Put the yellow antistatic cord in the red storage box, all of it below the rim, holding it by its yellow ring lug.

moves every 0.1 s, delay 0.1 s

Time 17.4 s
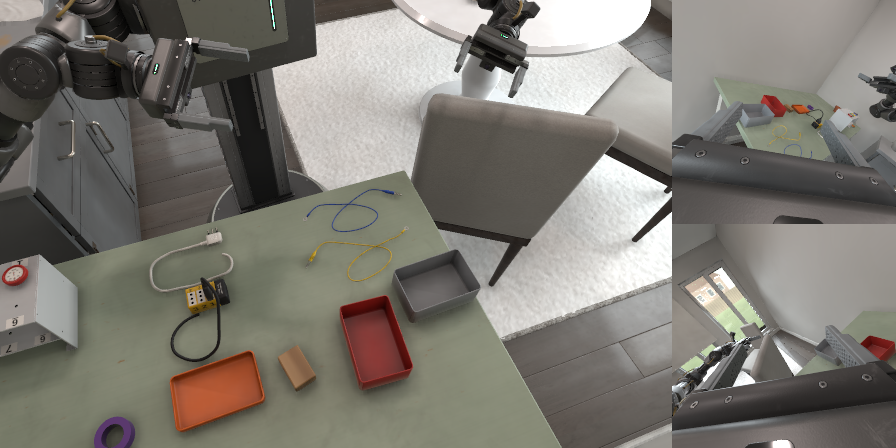C556 R461604383599507486484530406110e345632371 L572641432460507409410476538110e576642557

hold
R499500499 L498501498
R497501498499501500500 L495503495499499500486
R493502495498501501500 L488507487498497499500
R490503492497502502500 L482512480497496497472
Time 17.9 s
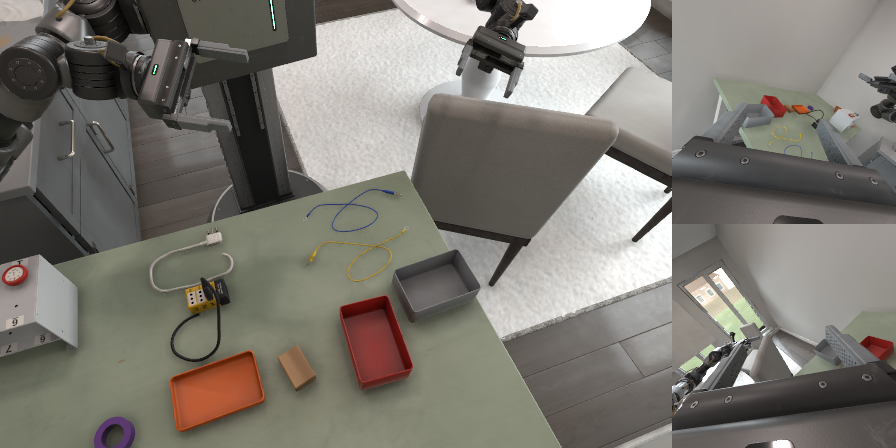C556 R460605382599507485484529406110e344633371 L570641431461506408410477537096e576642557

R486504489496503502500 L475518473499496496500
R483505487495503502500 L471523467501496494461
R483506487496503502500 L472524469503496494500
R485505488496503502500 L477522475505497494500
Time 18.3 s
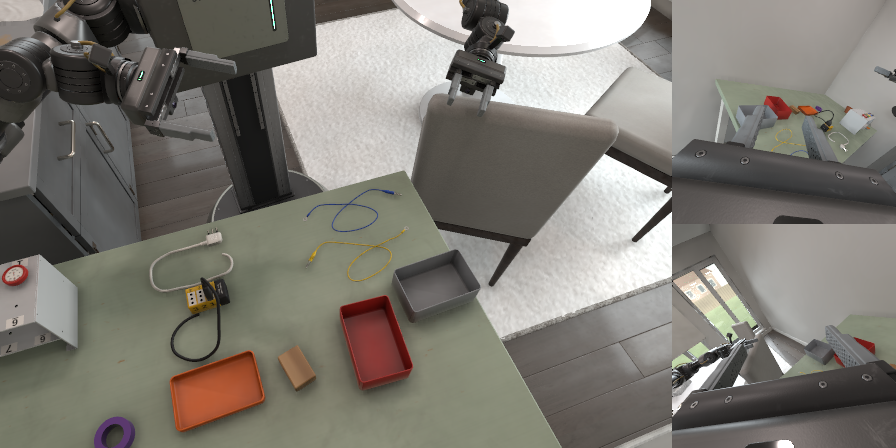C556 R455606379598509482480524405110e338633374 L562648421465507407407482533054e580641550

R487504490496503502500 L482519481506498494500
R487503491496503502500 L485519482507498494489e503522477
R484504488496503503500 L481524478509498493500e498544471
R480506484495504503500 L476529474512499492500e498545458
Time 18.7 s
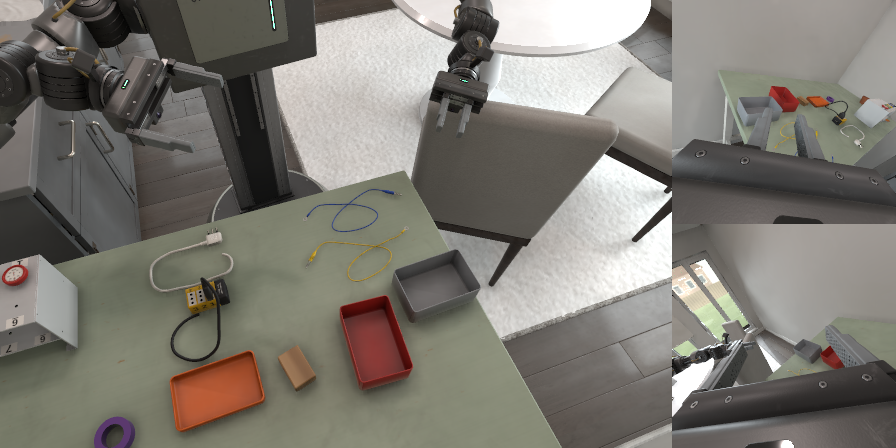C556 R449608374597511477475518405110e331633377 L553657411470518406405488528032e585639540

R477507482494504503500 L475531472515499491500e501534449
R476507482493504503500 L477530474517499491500e501525443
R478506483494504503500 L479529477517499491500e501517441
R481505485494504503500 L482528479517499492500e499510438
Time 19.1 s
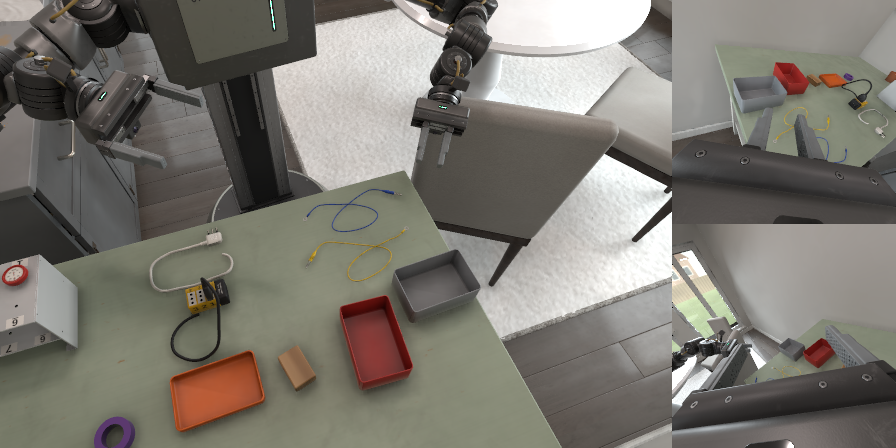C556 R440611367595513470469508405110e322633384 L543669401475540412403494525032e585655521

R484505487495504503500 L485525482516499493500
R486504488496503502500 L487521485514499494500
R489504492497502501500 L490515490511500495500
R492502495498501501500 L494509494507500496500
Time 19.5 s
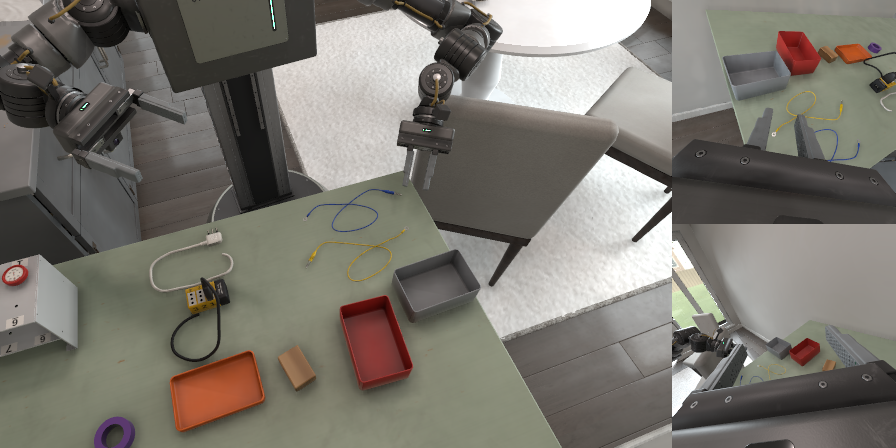C556 R433613362593514465465501406110e315633389 L537679394481559421403499523032e584658499

L498504498
hold
R501500500
hold
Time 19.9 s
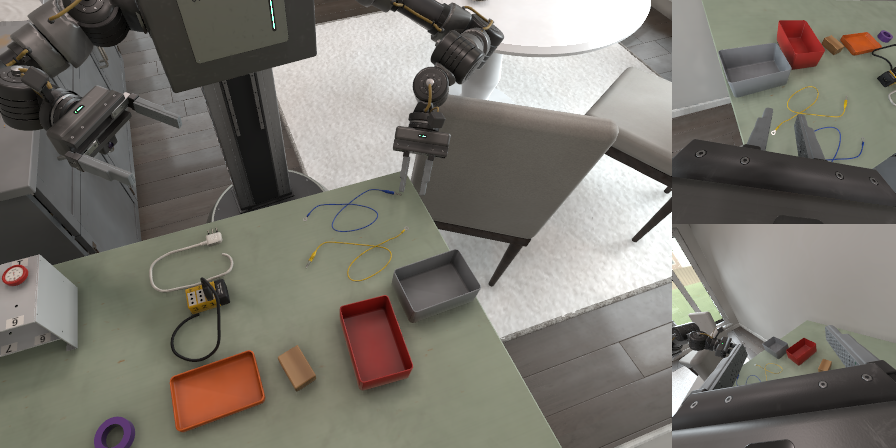C556 R432613361592514465464500407110e314633391 L536680393482563424403500523032e583658492

hold
Le502495500
L500500500e507484501
Le511474502
Le512470503
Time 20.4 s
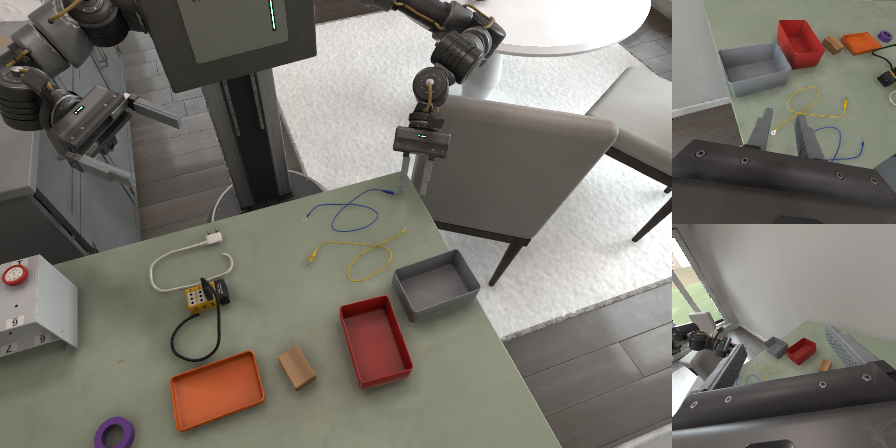C556 R432613361592514464464500407110e314633391 L536681393482563424403500523032e584655492

Le510471502
Le509471501
Le508474501
Le507474500
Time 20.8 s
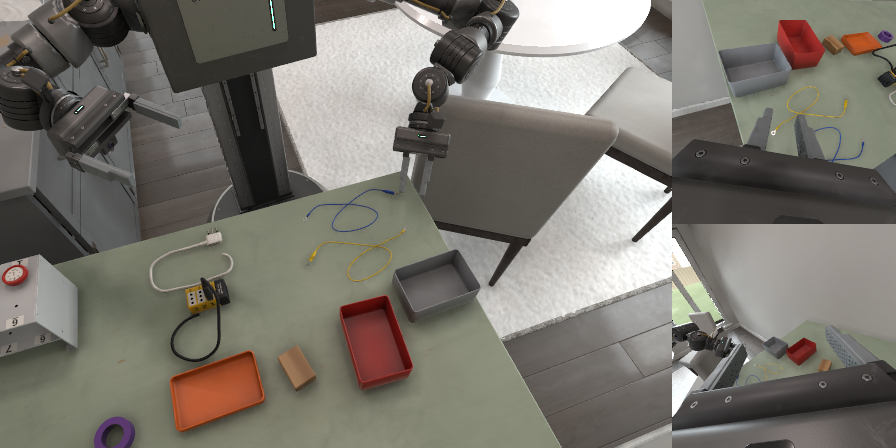C556 R432613361592514464464500407110e314633391 L536681393483563424403500523032e588644493

Le506474499
Le505475498
Le503475496
Le503476496
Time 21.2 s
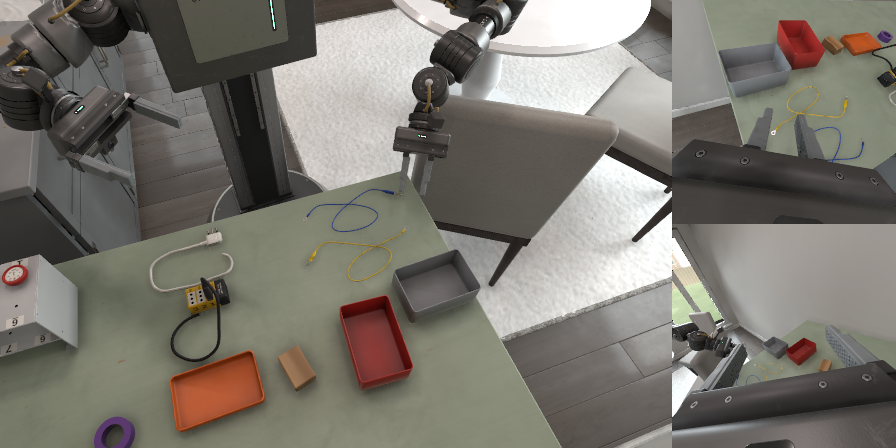C556 R432613361592514464464500407110e314633391 L536681393482563424403500523032e591633492

Le502475495
Le500477494
Le501476494
Le500476493
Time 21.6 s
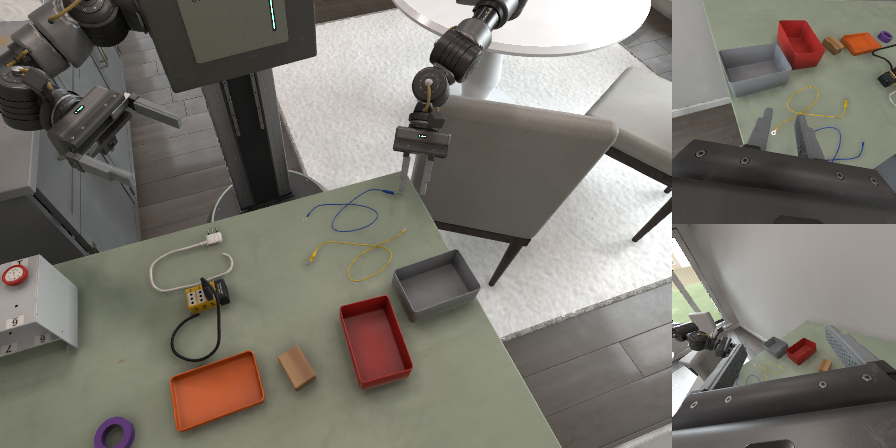C556 R432613361592514464464500407110e314633391 L536681393482563424403500523032e592624491

Le500474491
Le498478493
hold
hold
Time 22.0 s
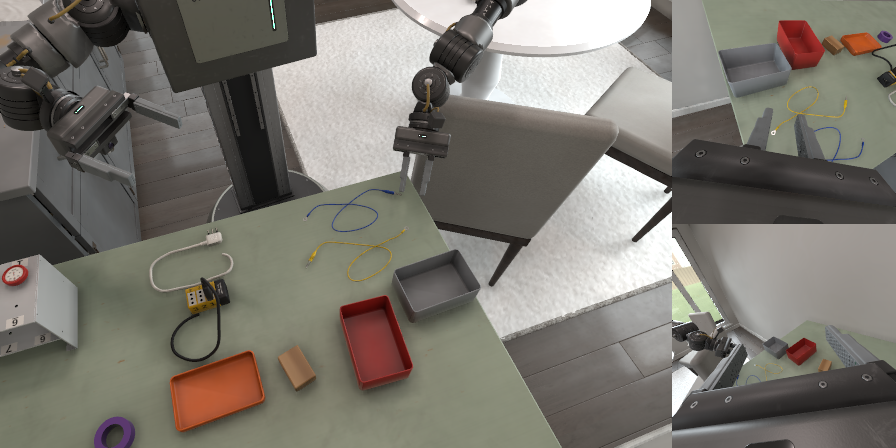C556 R432613361592514464464500407110e314633391 L536680393482562424403500523032e591614488

hold
L500505498
L499512496501501500491
L498523493501502500500
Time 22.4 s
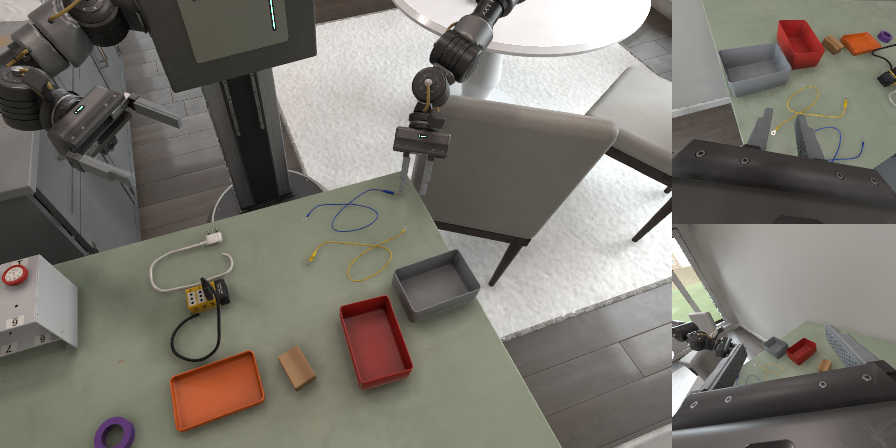C556 R432613361592514464464500407110e314633391 L536681392482563424403500523032e591614487

L498531491500504500486e498517489
L498536491500505500500e496519487
L498537492500505500500
L498535493500504500500
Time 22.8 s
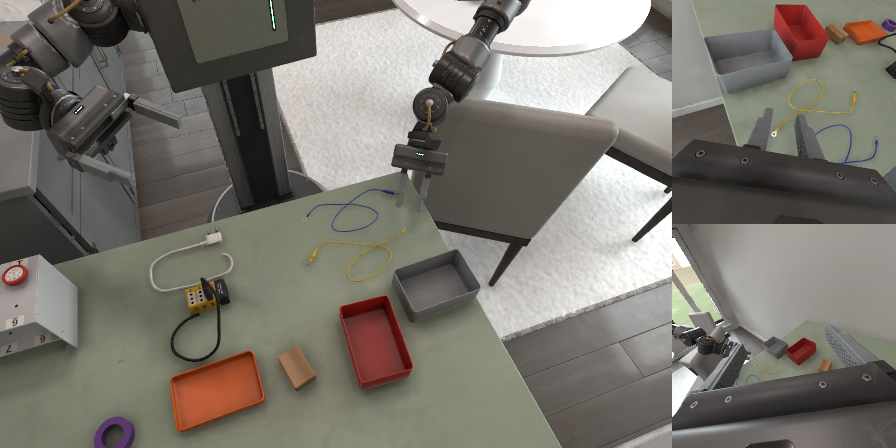C556 R432613361592514464464500407110e314633391 L535692389479563426404500528032e590620483

L498532495
L499526497500501500500
L500520499
L500513500
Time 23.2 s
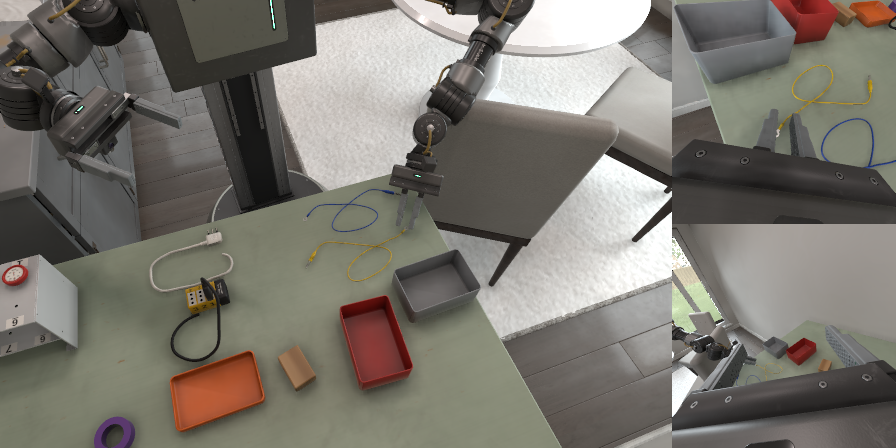C556 R432613361592514464464500407110e314633391 L534705387476564427405500531018e588628479

L500508501
hold
hold
hold
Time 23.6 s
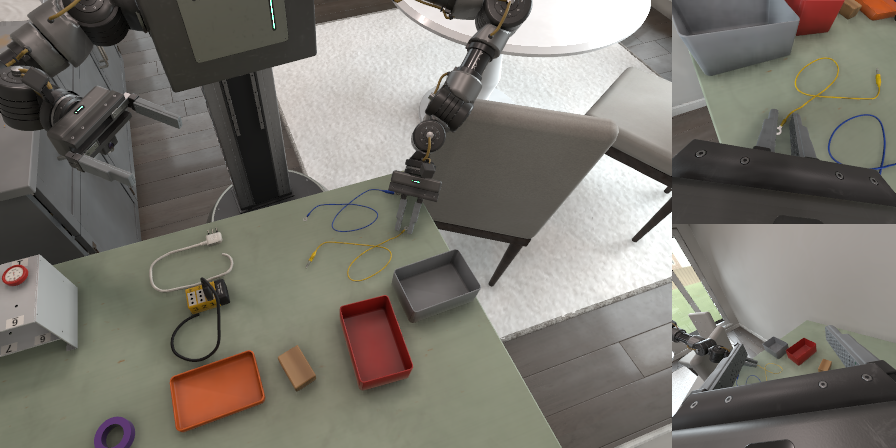C556 R432613361592514464464500407110e314633391 L534709387476563427405500531018e588631478

L500500500500500500482
hold
hold
hold
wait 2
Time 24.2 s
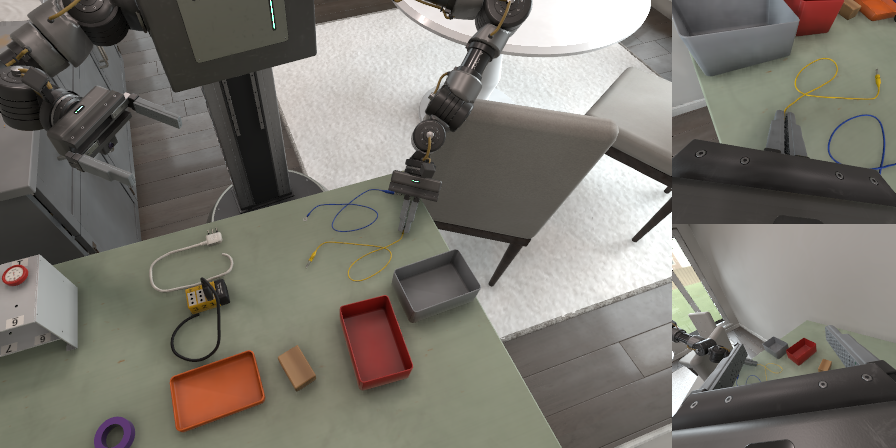C556 R432613361592514464464500407110e314633391 L534709387476563426405500531003e588631478

R500500500
hold
hold
hold
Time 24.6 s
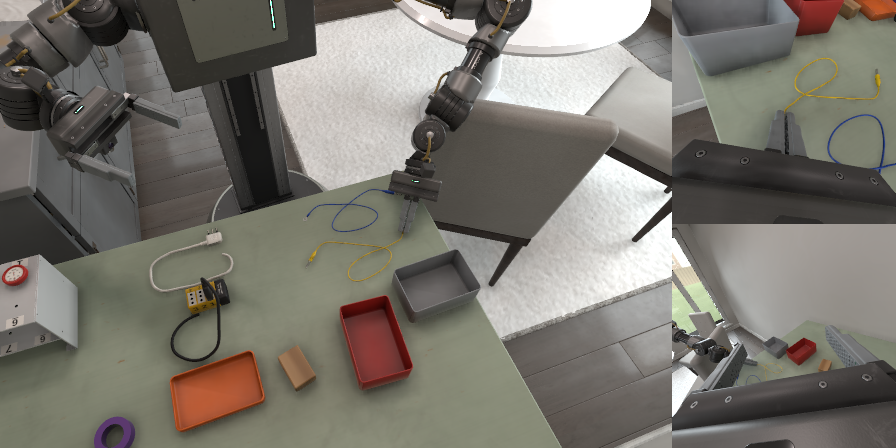C556 R432613361592514464464500407110e313633391 L534709387476563427405500531002e588631478

L501496500
L501488500
L500473499499499500500
L498460500499498500500e504475504
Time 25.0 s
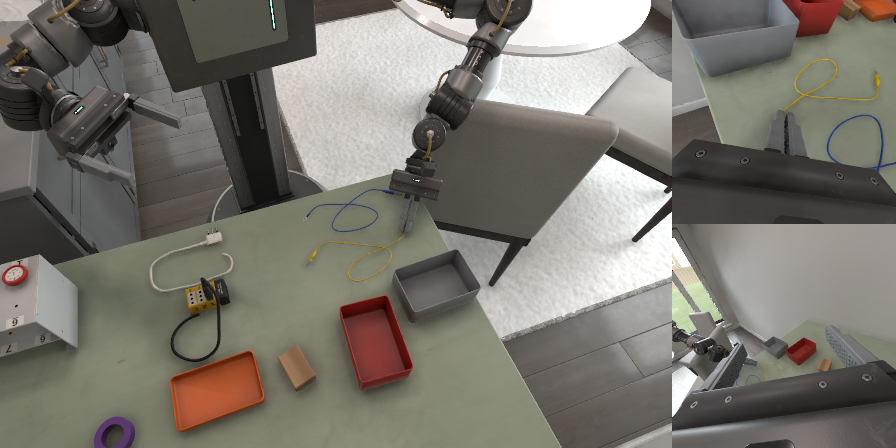C556 R432613361592514464464500407110e313633391 L535708387476563427405500531003e588629479

L496449499499496500500e504466502
L492442498499496501500
L484441496498495501500
L478443495498495501500
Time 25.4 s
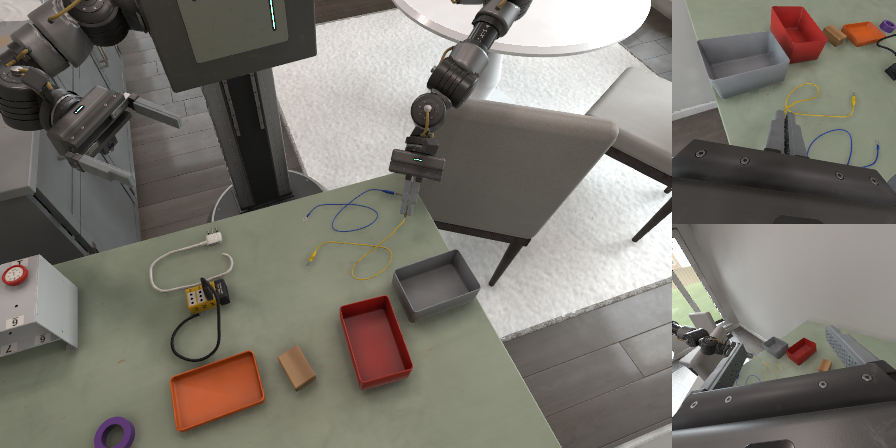C556 R432613361592514464464500407110e313633391 L533688387479562424404500527003e589618480

L472446494497494500500e488461474
L468447493497494500500e482453468
L466449492497494500500e474448462
L465450491497494501500e466442461
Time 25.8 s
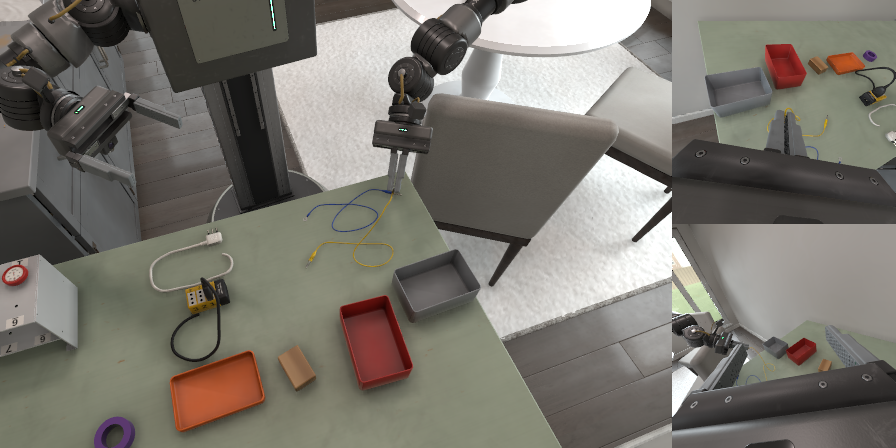C556 R432613361592514464464500407110e314633391 L523666385484559421402500520003e585603472

L465451491496493501500e454435460
L465451491496493500500e445430464
L465449490496492500500e437429471
L466449489497492500500e434433481
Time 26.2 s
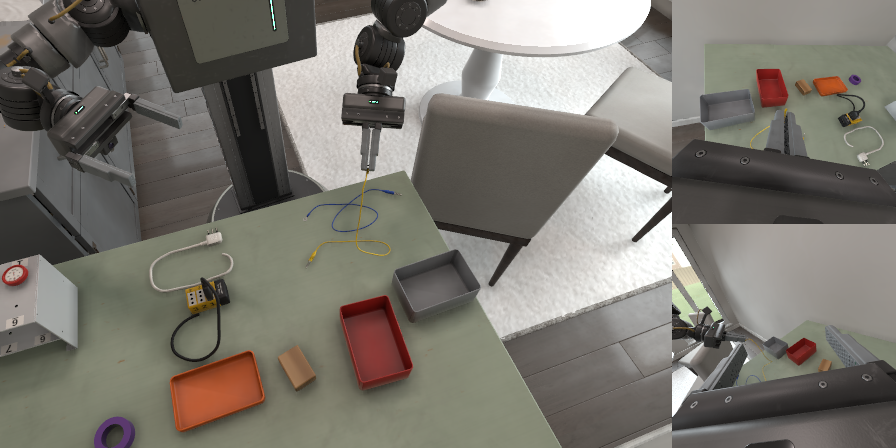C556 R432613361592514464464500407110e314633391 L509646381491554416401500511003e569578458

L468448489497492500500e435440491
L470447490497492500500e441447501
L474446490497493500500e449456509
L477445490497493500500e456463514
